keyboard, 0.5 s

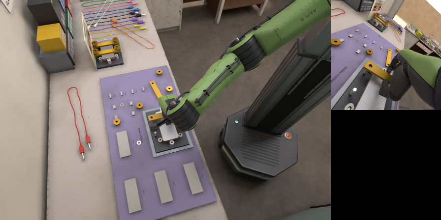R 3 661 365, -2 100 4, -27 -4 96, 8, tips 18 31 106, 18 64 108, 7 44 63, -10 42 56. Base. Camera 728, 0 86 51, 100 -1 0

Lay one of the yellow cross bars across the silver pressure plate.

> d1 f1 w1 e1 x8
